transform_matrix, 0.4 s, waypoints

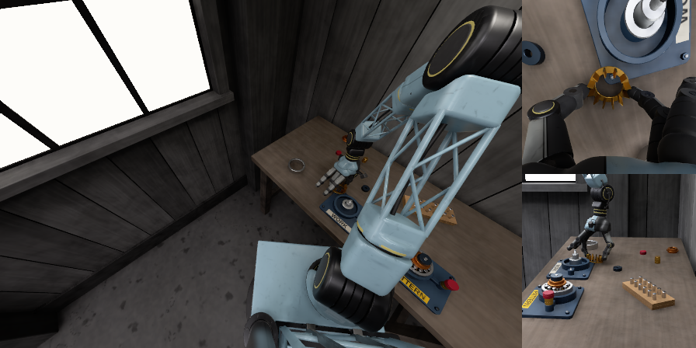R 547 -170 902, -19 -3 -98, -44 90 6, 68, tips 0 -47 176, 30 121 160, 0 43 178, -30 125 157. Base. Camera 13 210 1689, 58 5 -81, 9 -100 0
matrix: -0.878 -0.438 -0.194 0.547 -0.441 0.897 -0.031 -0.170 0.188 0.059 -0.980 0.902; gripper: 0.068; thumb: 0.000 -0.047 0.176; index: 0.030 0.121 0.160; middle: 0.000 0.043 0.178; ring: -0.030 0.125 0.157
base: 0.000 0.000 0.000

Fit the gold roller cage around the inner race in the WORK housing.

matrix: -0.878 -0.438 -0.194 0.547 -0.441 0.897 -0.031 -0.170 0.188 0.059 -0.980 0.903; gripper: 0.045; thumb: 0.000 -0.030 0.173; index: 0.030 0.113 0.167; middle: 0.000 0.018 0.173; ring: -0.030 0.115 0.164
